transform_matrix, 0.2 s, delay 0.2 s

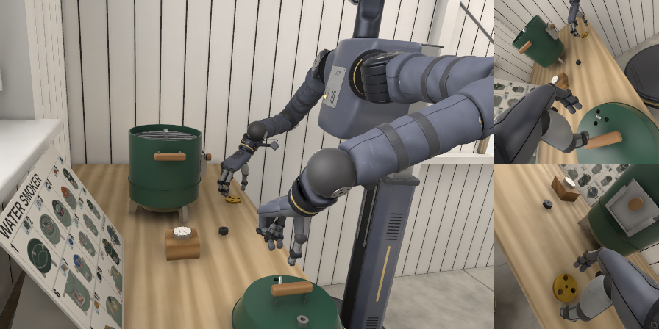R 379 -104 791, 1 1 -100, 76 64 1, 72, tips 15 3 124, 24 90 125, 7 90 126, -10 40 66, -21 39 59. L 323 466 898, 1 -1 -100, -38 93 -2, 40, tips 15 -19 124, 23 -74 125, 6 -75 125, -10 -40 66, -21 -39 60. Base. Camera 474 1062 1251, -11 -95 -30, -99 9 8
right matrix: -0.645 0.764 0.011 0.379 0.764 0.645 0.008 -0.104 -0.001 0.014 -1.000 0.791; gripper: 0.072; thumb: 0.015 0.003 0.124; index: 0.024 0.090 0.125; middle: 0.007 0.090 0.126; ring: -0.010 0.040 0.066; little: -0.021 0.039 0.059
left matrix: -0.925 -0.379 0.013 0.323 -0.379 0.925 -0.012 0.466 -0.007 -0.016 -1.000 0.898; gripper: 0.040; thumb: 0.015 -0.019 0.124; index: 0.023 -0.074 0.125; middle: 0.006 -0.075 0.125; ring: -0.010 -0.040 0.066; little: -0.021 -0.039 0.060
base: 0.000 0.000 0.000

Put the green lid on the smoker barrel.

right matrix: -0.643 0.766 0.011 0.379 0.766 0.643 0.008 -0.105 -0.001 0.014 -1.000 0.790; index: 0.024 0.091 0.125; middle: 0.006 0.090 0.126; ring: -0.010 0.040 0.065
left matrix: -0.972 -0.233 0.003 0.303 -0.233 0.972 -0.004 0.498 -0.002 -0.005 -1.000 0.881; ring: -0.010 -0.040 0.065; little: -0.022 -0.039 0.060
